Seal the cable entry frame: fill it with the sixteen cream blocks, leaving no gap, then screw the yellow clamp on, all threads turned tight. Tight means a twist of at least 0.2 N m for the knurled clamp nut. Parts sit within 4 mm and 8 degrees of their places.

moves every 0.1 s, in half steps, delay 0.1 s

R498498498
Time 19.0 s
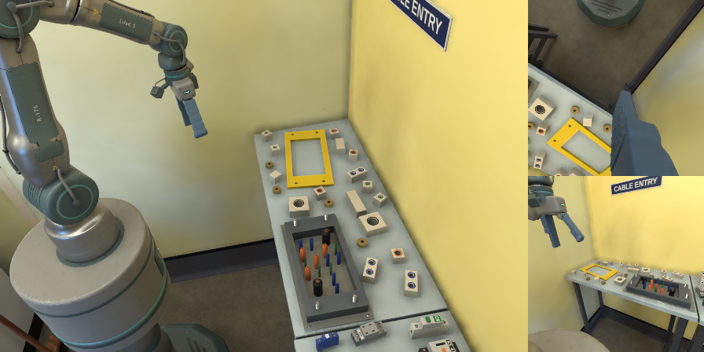C542 R431662500501600500455500589090e379548438

B504501500
B515505500
B530509500
B544513500
B554516499
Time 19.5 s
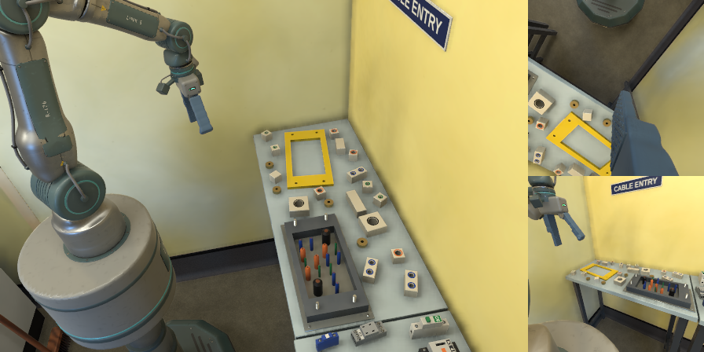C542 R438661508501600501455500589090e387548446

B558518499
B558517500
B552515500
B542512500
B527509499
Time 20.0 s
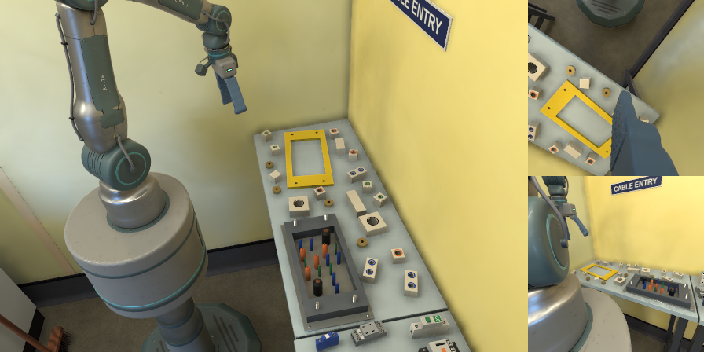C542 R460662528500600500455500589090e408548465

B512504500
hold
hold
hold
hold
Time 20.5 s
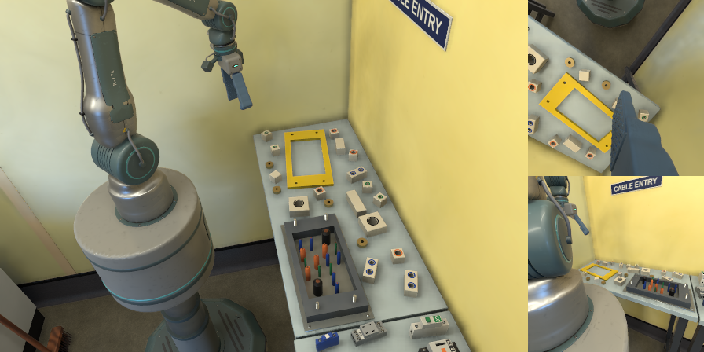C542 R461661529501600500455500589090e409548467

hold
hold
hold
R498502498
R500516498e502518504
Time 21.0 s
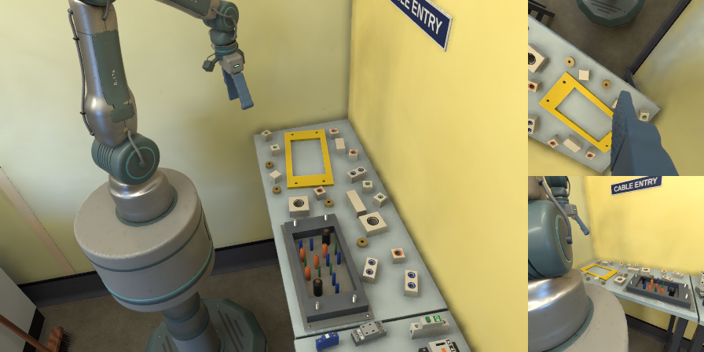C542 R462662530500600500455500589090e410548467

R500534498e502536502
R498546496e502548502
R498550498e502546504
R498548498e504546503
R500540498e500544500
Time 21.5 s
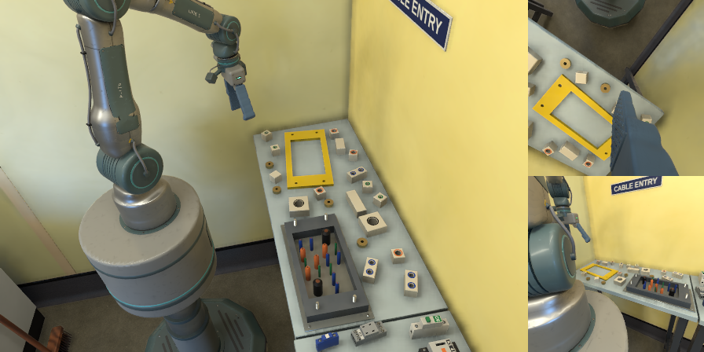C542 R462674530500600500455500589090e411559468

R500522498e497536494
hold
hold
hold
hold
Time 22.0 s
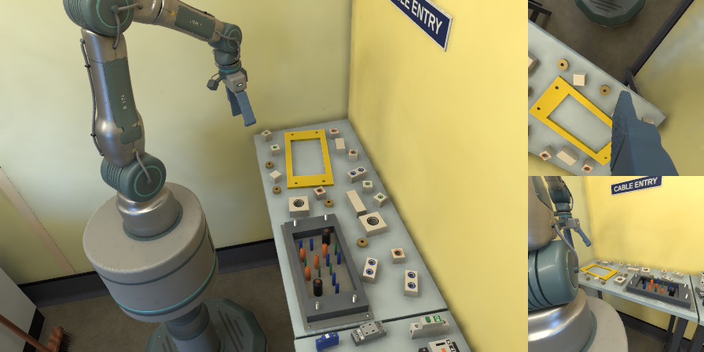C542 R462677530500600500455500589090e410563467

hold
R510512485500502500500
R523528471500506500483
R537546455500510500500
R546556448500514500500
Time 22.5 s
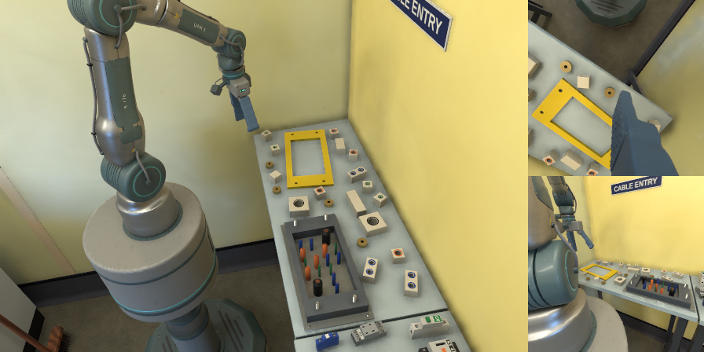C542 R466682525500600500458500591083e413564469

R551564441500518500500
R555566441500520498500
R555566439500522498500
R553566439500524498500
R553566439500524498500
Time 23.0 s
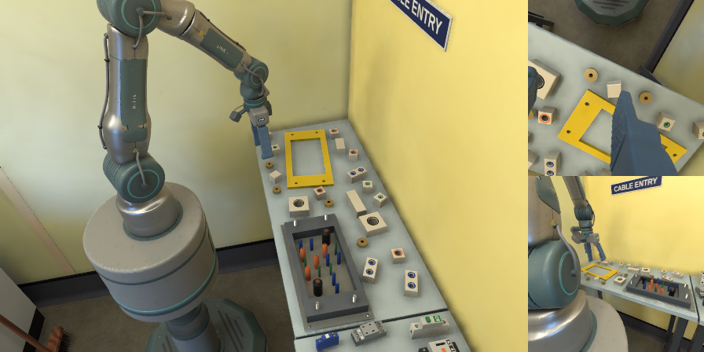C542 R481700511499600501475499597073e426568473

R555566439500524498500
R555566439500522498500
R553568441498522496500
R550568445498520496500
R546568450500516498500
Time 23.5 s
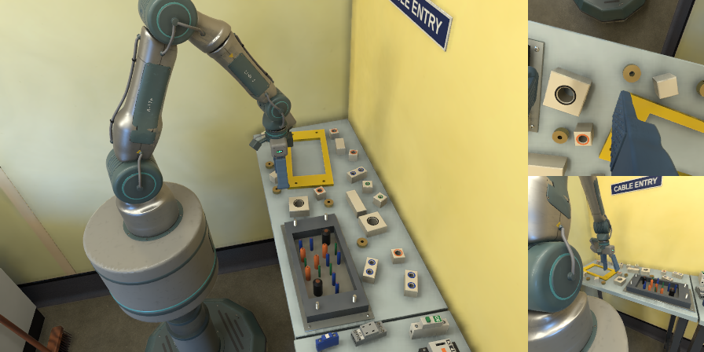C542 R495718496500600500495500600073e445575474

R535560461500510498500
R525548473
R510526487498502498500
hold
hold
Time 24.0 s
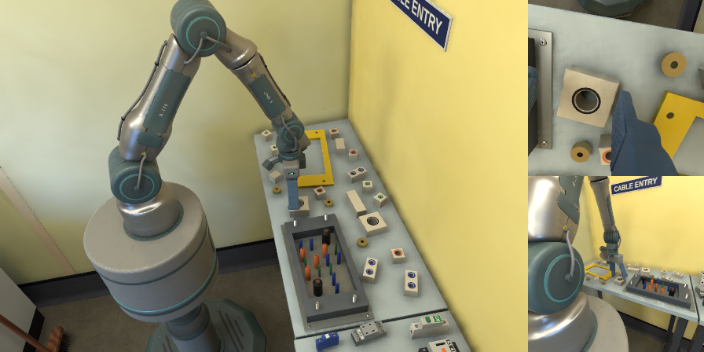C542 R501728490500600500500500600073e455582474

hold
hold
hold
R498496500
hold
hold
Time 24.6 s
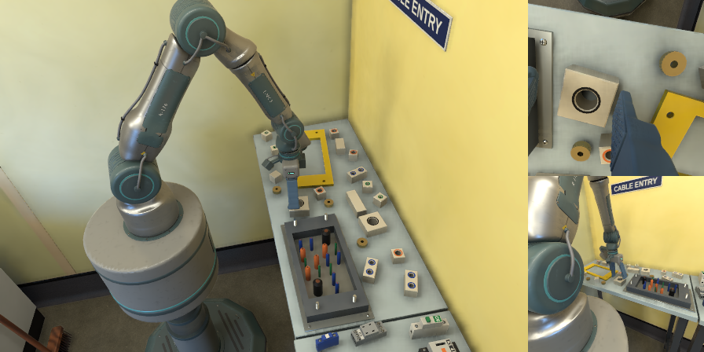C542 R501728490501600500500500600073e455581474

hold
R498512500
R498528502
R498534502502500500500
R498530502
R496522499
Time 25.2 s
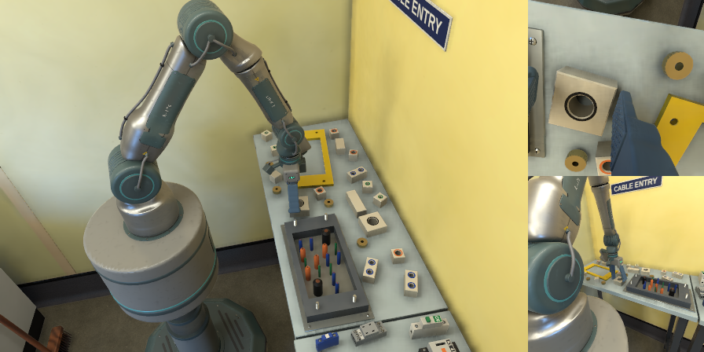C542 R501734490500600501500499600073e460585475

R498518500500500498500
R498510496
R497506494500500500460
R499500494500500500460
R500498498500500500460
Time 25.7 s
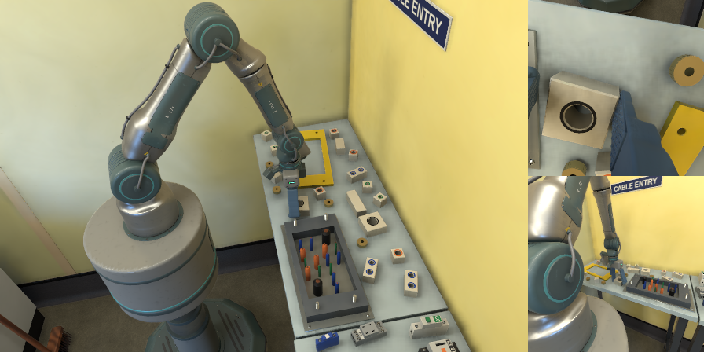C542 R501737489501600500500500600061e462587476

R498498500500500500490
R498494500500500500490
R498476500500500498490
R498454500
R499434496500510500500
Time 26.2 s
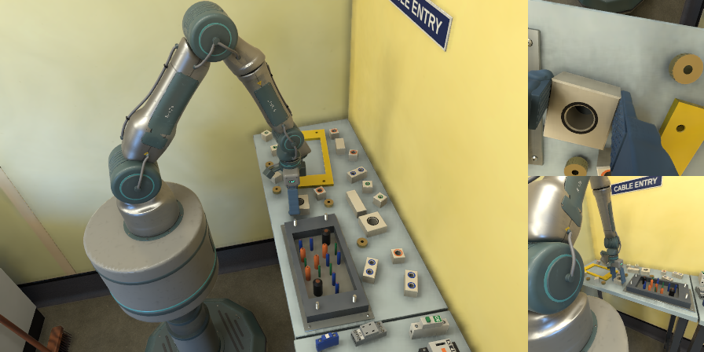C542 R501733490502600501500499600061e459584475

R505428489500524502500
R521434471500544502500
R534446453500560500500
R545466440500570500500
R546486434500572500500
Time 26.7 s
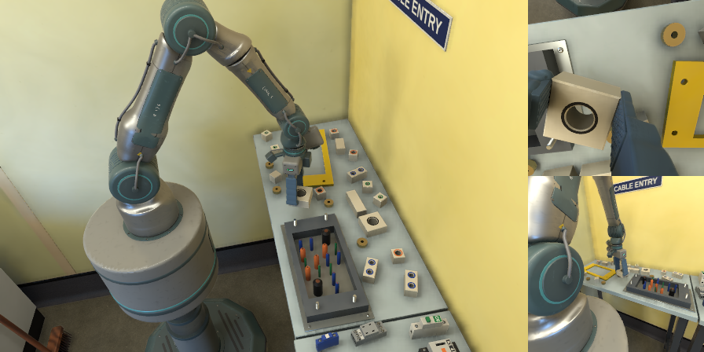C542 R507719481501600501540499592061e452578467

R546498434498572500500
R544498436498574498500
R545498438498574498500
R546496436500572498500
R548500431500570500500
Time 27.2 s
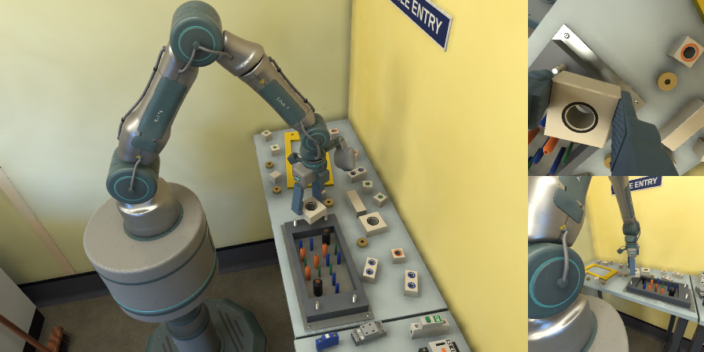C542 R519718464501600501588499548061e458581459

R550502431498564500500
R541508440498544500500
R531510456498524498500
R515506476498510498500
R503500494
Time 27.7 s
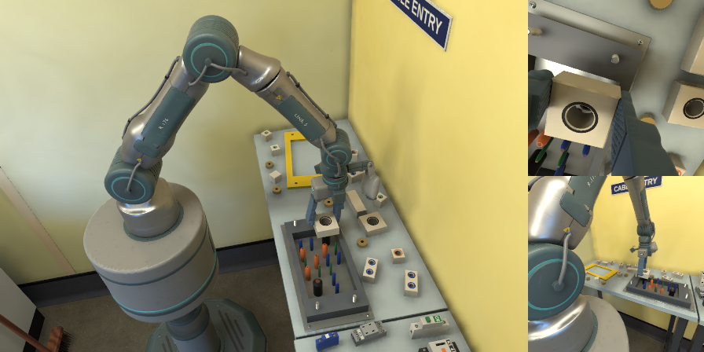C542 R529721451501600500599499515061e465586452

hold
hold
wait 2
R496512501498502500500
R496528499496502499500
R496534501496502499500
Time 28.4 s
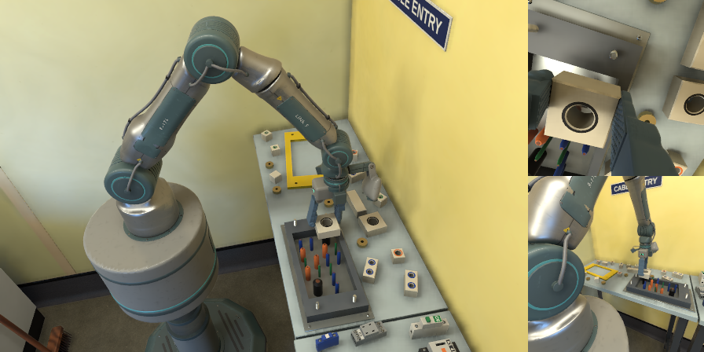C542 R529723451501600499599499514061e466588453

R498528500
R496522502
R496518501
R498512500
R498508500500500500510
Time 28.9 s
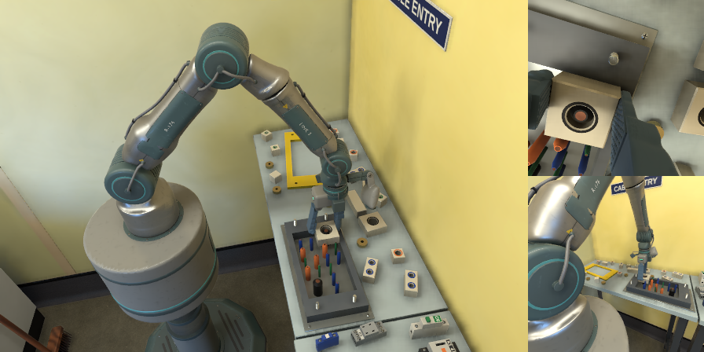C542 R529730451502600498599499513061e470591453

R500502502500500500508
R500498502
hold
hold
hold
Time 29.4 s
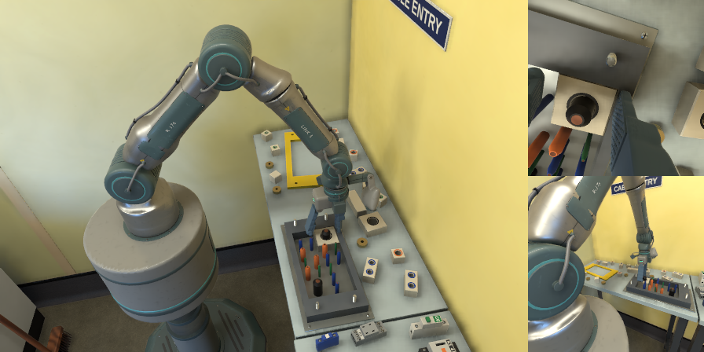C542 R530731451501600498599499513069e470591453

hold
R498472500
R498450500500498500500
R500450502500488500500
R502468502500474500504
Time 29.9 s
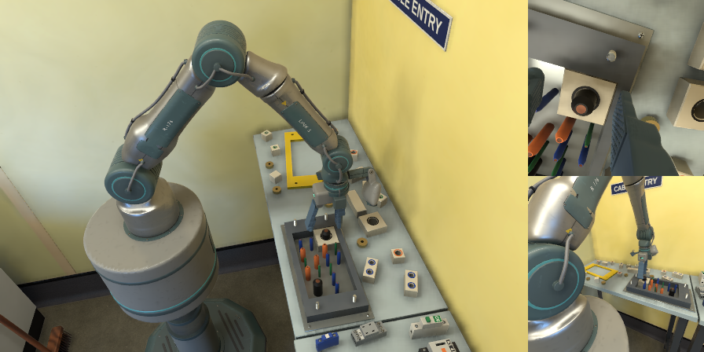C542 R530724451502600498599499517069e466588453

R510482503500454500500
R517488504500436500500
R517492506500426500500
R517494506500424500500
R515494504500422500500
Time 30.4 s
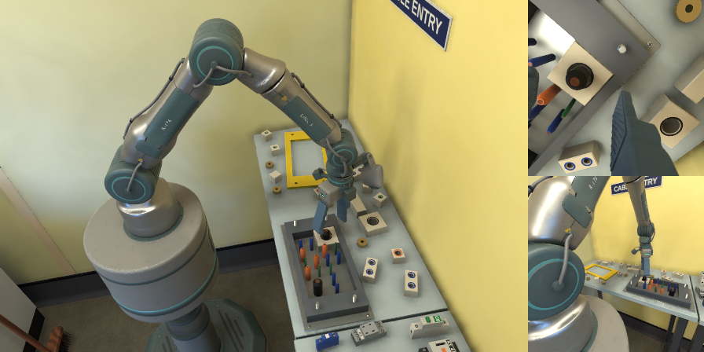C542 R534721452502600498576499565073e467588453

R515496504500422500500
R515498504500422500500
R513498504500422500500
R513498504500422500500
R513496504500424500500
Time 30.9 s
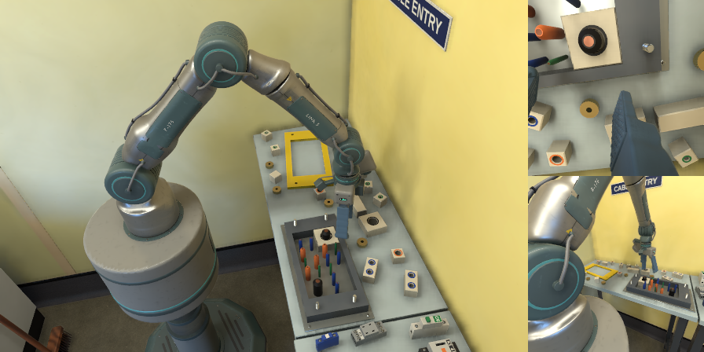C542 R538721453502600500516500599073e469590453

R513498504500424500500
R513498504500422500500
R513498504500422500500
R513500504500422500500
R513500504500422500500
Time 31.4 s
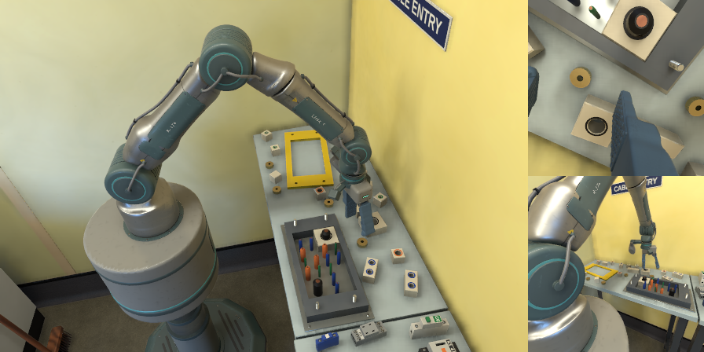C542 R542721454502600501449500586073e471592454

R513502504500422500500
R513504504500424500500
R512504502498424500500
R512506502498422500500
R513508504498422500500
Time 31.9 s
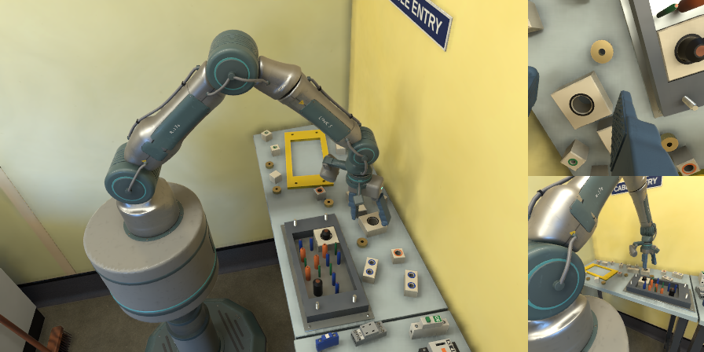C542 R546723455501600500406501534073e474595454

R511510505500424500500
R511512505500428498500
R510514503500440498500
R508516503500458500500
R504508501500478500500
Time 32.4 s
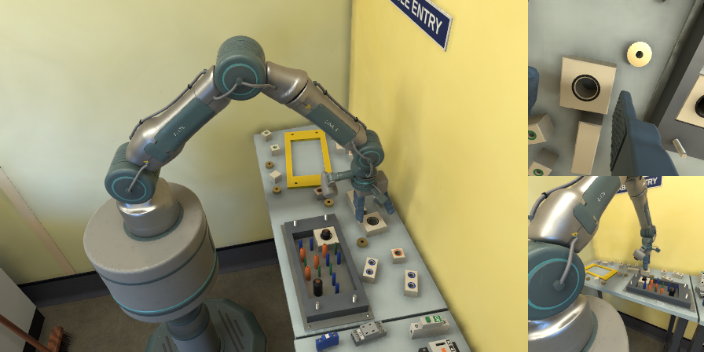C542 R549727455501600501402501478073e478599454

hold
hold
hold
hold
R496514501
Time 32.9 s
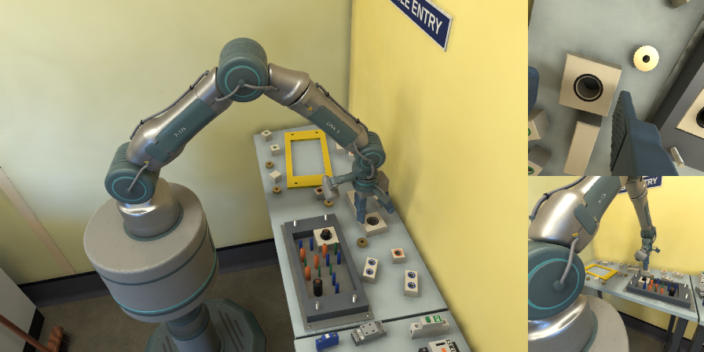C542 R550727455501600501403501475073e478600454

R496530501
R496536501
R498528500
R496520501
R496516501
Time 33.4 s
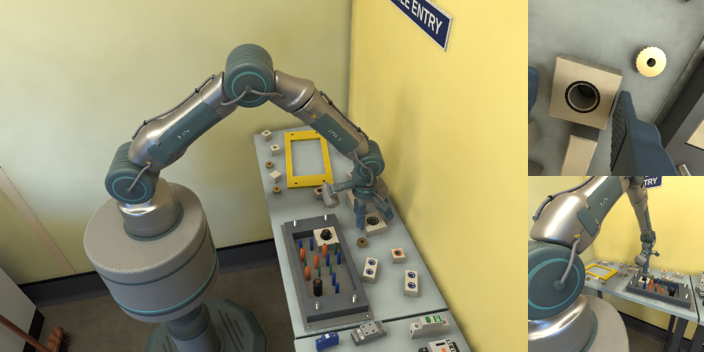C542 R549735455501600501403501475073e481604454

R502510502
R504504501
R502500502
hold
R498498502498500500460
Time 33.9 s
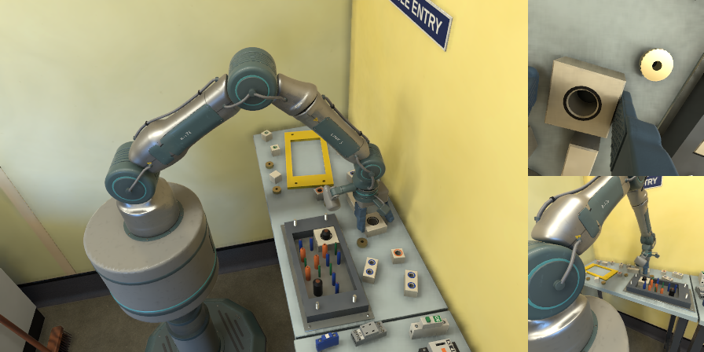C542 R550737456501600501403501475073e482606455

R498496500498500500460
R496496501500500500460
R496496501500500498460
R498492502500500498490
R498472502500500500490
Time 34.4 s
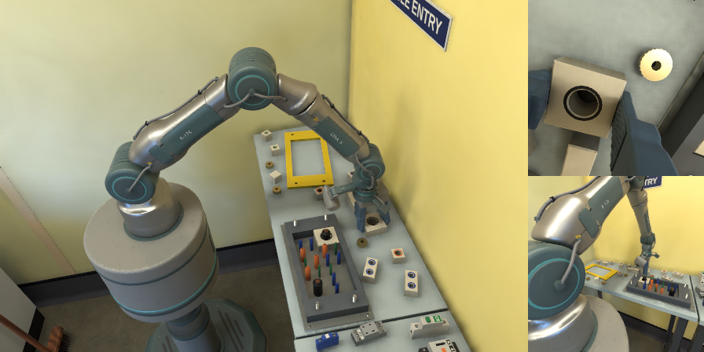C542 R550737456501600500403501475061e482605455

R496446499500500500490
R488418487
R475408475500502500500
R453428449500504500500
R432462428500506500500
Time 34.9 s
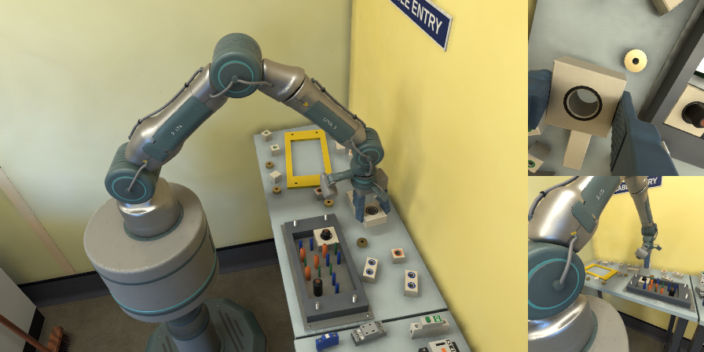C542 R545720450501600500403501476061e472593452

R421486417500506502500
R421494415500506502500
R421496415498506500500
R418496414498506500500
R419496416498506500500
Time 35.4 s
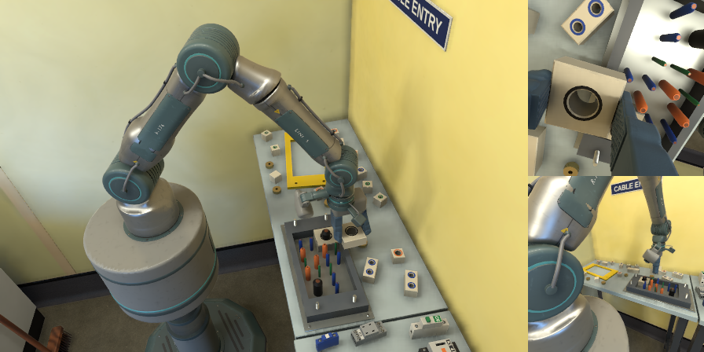C542 R526718428501600500402501481061e461584441

R421498415500506502500
R421500415500506502500
R423500419
R437506433498504500500
R454510451
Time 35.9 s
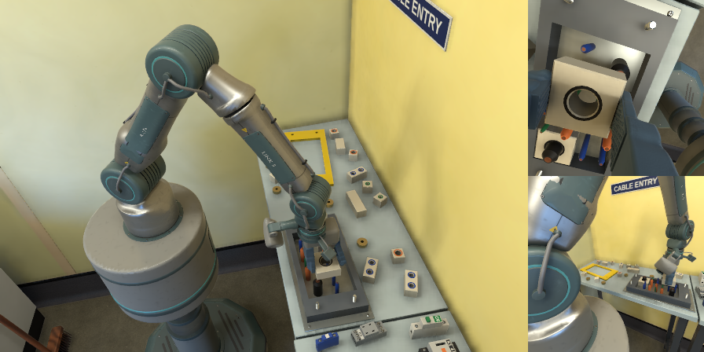C542 R507719407501600501401501486061e453580430

R474508473
R489502491
hold
hold
hold
